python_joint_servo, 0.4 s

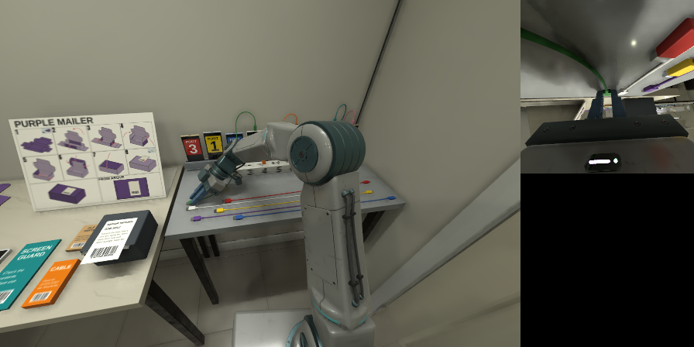R joints -5 26 26 99 45 62 70, 447 366 16, -32 70 -64, -91 -42 0, 14. Torso joints 219. Head -2 38. Camera 10 147 464, 79 -3 -61, -3 -100 0
arm.servo_j([-0.084, 0.458, 0.456, 1.728, 0.785, 1.086, 1.222])
arm.gripper.move(0.014)
torso.move(0.219)
head.move(-0.033, 0.661)

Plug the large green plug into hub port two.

arm.servo_j([-0.097, 0.432, 0.450, 1.694, 0.739, 1.111, 1.236])
arm.gripper.move(0.000)
